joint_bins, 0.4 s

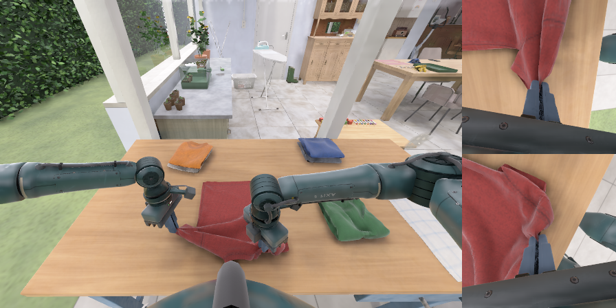R joints 77 30 -101 117 -103 85 -34, 322 -90 891, -9 -9 -99, -83 -55 12, 2. L joints 82 48 -105 110 89 -71 -43, 376 176 886, -16 -11 -98, -96 25 13, 3. Torso joints 446. Base. Head 0 39. Camera 115 0 1385, 78 0 -63, 0 -100 0

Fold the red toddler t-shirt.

122 107 126 103 127 130 141 4 123 126 126 109 130 126 106 5 128 128 128 128 128 128
